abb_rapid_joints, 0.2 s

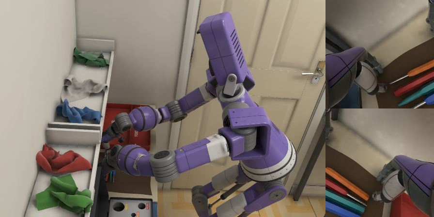R joints 67 13 -38 77 10 -69 35, 633 -81 15, 1 0 -100, 100 1 1, 29, tips 15 25 125, 21 70 125, 4 69 125, -12 70 121. L joints 109 26 -112 78 41 -47 82, 632 101 15, 1 0 -100, -100 -1 -1, 29, tips 15 -25 124, 21 -68 126, 4 -68 125, -12 -69 122. Torso joints 375. Base. Camera 472 1266 1305, -7 -80 -59, -100 1 9
T_ROB_R: MoveAbsJ [67.2,12.6,-38.4,76.9,10.4,-68.6,35.1], vmax, fine, tool0;
T_ROB_R: g_MoveTo 29.4;
T_ROB_R: Set_thumb [14.8,25.0,124.8];
T_ROB_R: Set_index [20.9,69.8,125.1];
T_ROB_R: Set_middle [4.3,69.1,125.0];
T_ROB_R: Set_ring [-12.5,69.5,121.4];
T_ROB_L: MoveAbsJ [109.0,26.2,-112.3,78.3,41.1,-47.2,82.4], vmax, fine, tool0;
T_ROB_L: g_MoveTo 28.6;
T_ROB_L: Set_thumb [15.2,-24.7,124.2];
T_ROB_L: Set_index [21.0,-68.0,125.6];
T_ROB_L: Set_middle [3.9,-68.5,125.3];
T_ROB_L: Set_ring [-12.4,-69.3,121.7];
Set_torso [375.1];
Set_base [0.0,0.0,0.0];

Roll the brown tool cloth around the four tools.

T_ROB_R: MoveAbsJ [67.1,12.5,-38.5,76.4,10.3,-68.2,35.2], vmax, fine, tool0;
T_ROB_R: g_MoveTo 24.3;
T_ROB_R: Set_thumb [14.8,31.0,123.8];
T_ROB_R: Set_index [20.9,65.9,125.1];
T_ROB_R: Set_middle [4.4,65.2,125.0];
T_ROB_R: Set_ring [-12.5,64.5,121.4];
T_ROB_L: MoveAbsJ [108.8,26.0,-112.4,77.7,41.5,-47.0,82.1], vmax, fine, tool0;
T_ROB_L: g_MoveTo 23.8;
T_ROB_L: Set_thumb [15.2,-29.7,124.2];
T_ROB_L: Set_index [21.0,-63.0,125.6];
T_ROB_L: Set_middle [3.9,-63.5,125.3];
T_ROB_L: Set_ring [-12.4,-64.3,121.7];
Set_base [0.0,0.1,0.0];
